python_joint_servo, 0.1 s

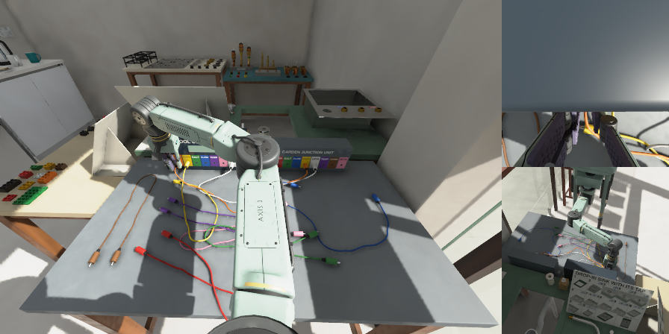R joints 6 100 -88 71 86 -90 66, 818 307 55, 23 0 -97, -1 -100 0, 13. Torso joints 595. Base. Camera 240 2 516, 78 2 -63, 2 -100 0
arm.servo_j([0.110, 1.738, -1.529, 1.246, 1.502, -1.569, 1.149])
arm.gripper.move(0.013)
torso.move(0.595)
base.move(0.000, 0.000, 0.000)

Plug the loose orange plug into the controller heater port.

arm.servo_j([0.110, 1.737, -1.526, 1.245, 1.499, -1.570, 1.148])
arm.gripper.move(0.027)
